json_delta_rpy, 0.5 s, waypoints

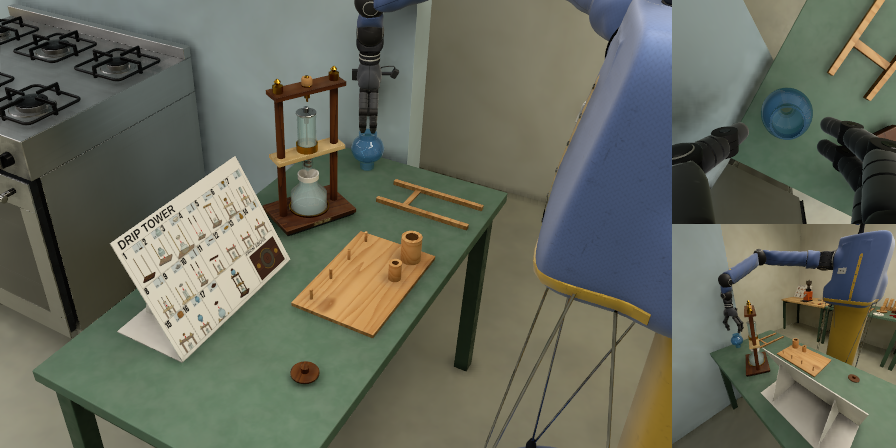R 829 -590 167, -1 0 -100, -41 91 0, 86, tips 0 -55 176, 15 54 178, -15 54 178. Base. Camera 11 1191 1136, 38 -73 -57, -89 -46 0

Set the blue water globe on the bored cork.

{"arm": {"position": {"x": -0.9, "y": 3.9, "z": -23.2}, "grip": 0.47, "thumb": {"thumb_x": 0.0, "thumb_y": 9.3, "thumb_z": 0.0}, "index": {"index_x": 0.0, "index_y": -8.4, "index_z": 0.0}, "middle": {"middle_x": 0.0, "middle_y": -8.4, "middle_z": 0.0}}, "base": {"forward": -0.1, "left": 0.8, "turn_left": 0.0}}
